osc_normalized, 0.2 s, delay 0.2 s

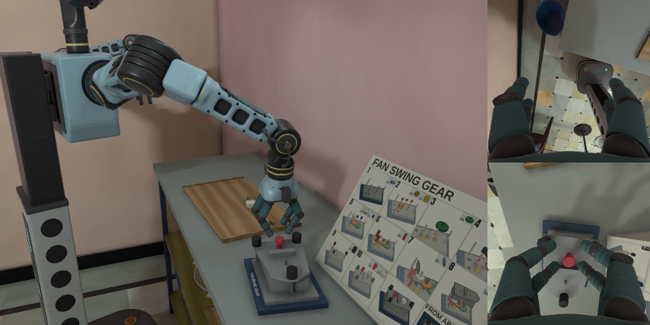R 301 -597 121, 4 12 -99, 94 -34 0, 34, tips 19 -25 131, 19 24 131, -19 22 131, -19 -22 131. L 342 334 298, 0 0 -100, 0 -100 0, 112, tips 19 66 131, 19 -66 131, -19 -66 131, -19 66 131. Base. Camera -240 -1246 555, 54 78 -31, 82 -57 -1

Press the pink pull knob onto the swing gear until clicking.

[0.000, -0.006, -0.029, 0.092, -0.040, 0.000, 0.43, 0.000, 0.000, 0.000, 0.000, 0.000, 0.000, 0.000, 0.000, 0.000, 0.000, 0.000, 0.000, 0.000, 0.000, 0.000, 0.000, 0.000, 0.000, -1.00, 0.000, 0.000, 0.000, 0.000, 0.000, 0.000, 0.000, 0.000, 0.000, 0.000, 0.000, 0.000, 0.000, 0.000, 0.000]
